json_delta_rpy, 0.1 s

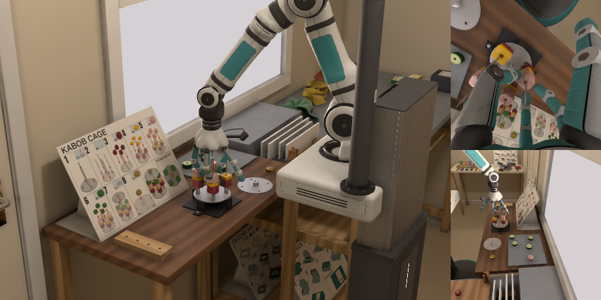R 444 115 999, 1 -2 -100, 33 95 -1, 33, tips 0 -26 147, 103 -34 136, 14 18 147, -14 20 147, -104 -34 136. Base. Camera -640 1687 1918, 50 -76 -41, -84 -55 0

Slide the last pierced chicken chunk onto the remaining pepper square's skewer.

{"arm": {"position": {"x": -0.3, "y": 0.4, "z": 18.6}, "grip": 0.24, "index": {"index_x": 4.0, "index_y": -1.0, "index_z": -3.0}, "little": {"little_x": -3.0, "little_y": 0.0, "little_z": -3.0}}}
